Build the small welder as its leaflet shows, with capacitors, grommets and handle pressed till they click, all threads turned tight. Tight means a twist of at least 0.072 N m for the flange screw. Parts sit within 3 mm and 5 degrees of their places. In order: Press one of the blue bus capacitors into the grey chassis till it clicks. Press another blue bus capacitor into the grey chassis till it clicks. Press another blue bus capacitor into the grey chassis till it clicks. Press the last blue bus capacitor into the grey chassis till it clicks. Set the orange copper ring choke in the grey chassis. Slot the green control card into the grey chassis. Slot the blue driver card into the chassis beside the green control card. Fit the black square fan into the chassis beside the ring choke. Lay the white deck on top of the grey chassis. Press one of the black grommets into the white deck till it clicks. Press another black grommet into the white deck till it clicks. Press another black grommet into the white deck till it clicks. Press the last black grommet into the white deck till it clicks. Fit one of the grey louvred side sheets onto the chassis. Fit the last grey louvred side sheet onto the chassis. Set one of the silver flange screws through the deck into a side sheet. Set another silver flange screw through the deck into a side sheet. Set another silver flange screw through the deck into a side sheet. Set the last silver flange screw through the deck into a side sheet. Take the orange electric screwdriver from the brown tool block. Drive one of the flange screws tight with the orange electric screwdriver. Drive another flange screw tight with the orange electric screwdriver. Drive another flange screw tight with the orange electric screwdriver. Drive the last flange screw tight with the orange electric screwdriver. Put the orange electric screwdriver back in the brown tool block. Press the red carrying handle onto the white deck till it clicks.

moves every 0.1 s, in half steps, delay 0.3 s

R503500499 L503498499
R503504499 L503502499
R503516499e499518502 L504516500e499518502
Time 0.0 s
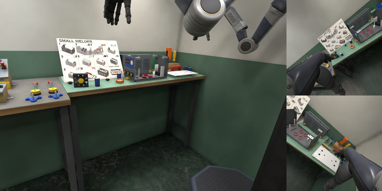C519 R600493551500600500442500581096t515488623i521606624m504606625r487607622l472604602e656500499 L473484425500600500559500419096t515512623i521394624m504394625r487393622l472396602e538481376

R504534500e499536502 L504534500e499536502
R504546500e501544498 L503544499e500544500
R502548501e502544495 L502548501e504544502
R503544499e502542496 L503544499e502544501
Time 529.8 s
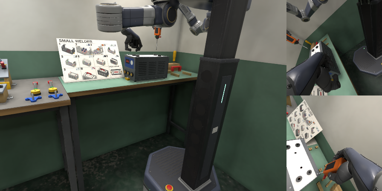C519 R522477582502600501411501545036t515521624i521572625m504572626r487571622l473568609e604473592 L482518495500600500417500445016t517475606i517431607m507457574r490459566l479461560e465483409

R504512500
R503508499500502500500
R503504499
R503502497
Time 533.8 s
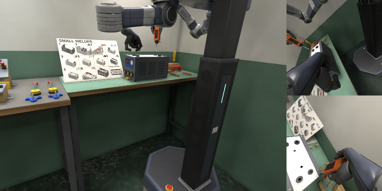C519 R522485582502600501412501547036t514520624i521571625m504572625r488572622l473568609e605479591 L482518495500600500417500445016t517475606i517431607m507457574r490459566l479461560e465483409

R504500500500504500500
hold
R503502499
R503502499500502500500
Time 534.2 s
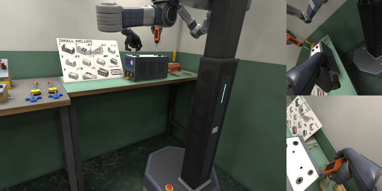C519 R522485582501600501414501551036t513520624i521571625m504572625r488572622l473568609e605478591 L482518495500600500417500445016t517475606i517431607m507457574r490459566l479461560e465483409

R503496499500500500500
hold
Rt506534489i499483495
hold
hold
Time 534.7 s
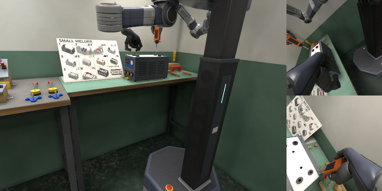C519 R522485582502600501414501550036t514520624i521571625m504572625r488572622l473568609e604478591 L482518495500600500417500445016t517475606i517431607m507457574r490459566l479461560e465483409

R503496499500500500500
R503492497500496500500
R503490497500496500500
R503488497499496502500
R503480497
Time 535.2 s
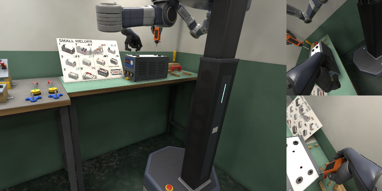C519 R522485582502600501412501548036t515520624i521571625m504571625r488572622l473568609e605478591 L482518495500600500417500445016t517475606i517431607m507457574r490459566l479461560e465483409

R503472497502504501500
R503472497503506499500
R497480497501506498500
R478482485
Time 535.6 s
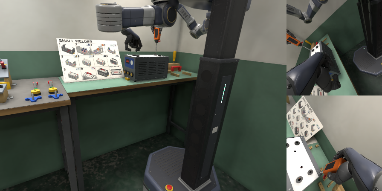C519 R522482582501600501412500548036t517520625i521571625m504571625r488570622l473568609e604477592 L482518495500600500417500445016t517475606i517431607m507457574r490459566l479461560e465483409

R456484469
R435488457e435474491
R421492445500498500500e424474485
R416492440t500534489i500481495m500490497e422474479
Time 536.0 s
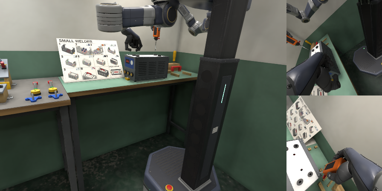C519 R517478579502600501414501550036t518520625i521571625m504571625r488570622l473568609e597472591 L482518495500600500416500445016t517475606i517431607m507457574r490459566l479461560e465483409

R416492440502498501500e421476472
R415492442501496503500e423478467
R417494443e425482461
R417492443500498500500e422478452
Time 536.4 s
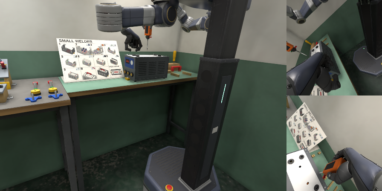C519 R498477567502600501413501549036t517520625i521571625m504571625r488570622l473568609e579466586 L482518495500600500417500445016t517475606i517431607m507457574r490459566l479461560e465483409

R417492443500498500500e427478447
R419492444e429480441
R426494449501498503500e439484443
R452498464
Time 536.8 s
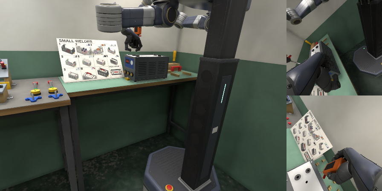C519 R476476553502600500412502547036t517520625i522571625m504571625r488570622l473568609e562461576 L482518495500600500416500445016t517475606i517431607m507457574r490459566l479461560e465483409

R477502482
R495502496t499534489
R504502500500498500500
hold
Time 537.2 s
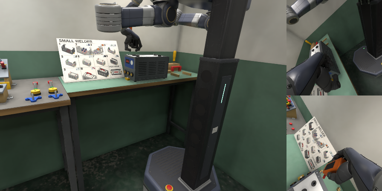C519 R466477546502600501411501546036t517520625i522571625m504571625r488570622l473568609e553459567 L482518494500600500417500445016t517475606i517431607m507457574r490459566l479461560e465483409

hold
hold
R503496499
hold
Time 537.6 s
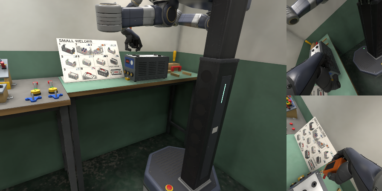C519 R466477546502600501411501546036t516520624i522571625m504571625r488570622l473568609e553459567 L482518495500600500416500445016t517475606i517431607m507457574r490459566l479461560e465483409

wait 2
R503504499
R501510498
R501512498
R503508499
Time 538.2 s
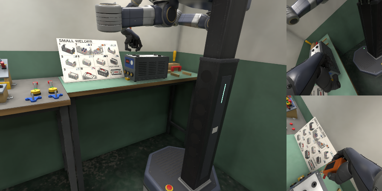C519 R466477546502600501411501546036t516520624i522571625m504571625r488570622l473568609e552460567 L482518495500600500417500445016t517475606i517431607m507457574r490459566l479461560e465483409

R504506500
R504504500
R504504500
R504506500
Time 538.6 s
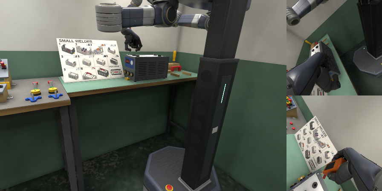C519 R466480546502600501411501546036t516520624i522571625m504571625r488570622l473568609e552461567 L482518495500600500417500445016t517475606i517431607m507457574r490459566l479461560e465483409

R504506500
R504504500500502500500
R504502500
R503502497
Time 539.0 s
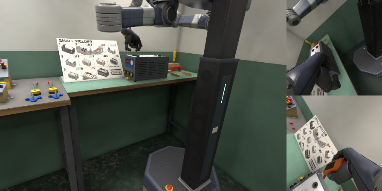C519 R466483546502600501411501546036t516520624i522571625m504571625r488570622l473568609e553463567 L482518495500600500417500445016t517475606i517431607m507457574r490459566l479461560e465483409

R503502497
R504502500
R504502500
R504502500t499534489
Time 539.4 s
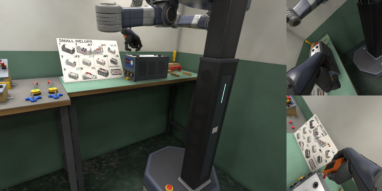C519 R466484546502600501411501547036t516520624i522571625m504571625r488570622l473568609e553464568 L482518495500600500417500445016t517475606i517431607m507457574r490459566l479461560e465483409

R503502499
R503500499
hold
R504500500
